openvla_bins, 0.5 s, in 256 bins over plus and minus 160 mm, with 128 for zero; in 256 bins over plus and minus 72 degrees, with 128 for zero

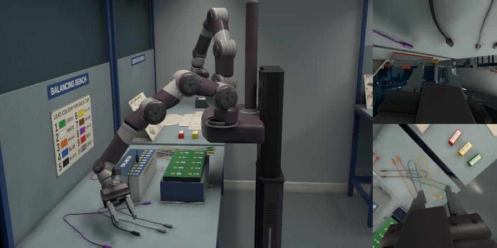R 31 -175 2214, -17 90 39, 66 -19 72, 50. L -204 313 1331, 43 68 -59, 89 -25 37, 50. Base. Camera 696, -2 -97 -24

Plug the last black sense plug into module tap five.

128 128 128 128 128 128 135 138 137 143 122 97 132 136 128 128 128
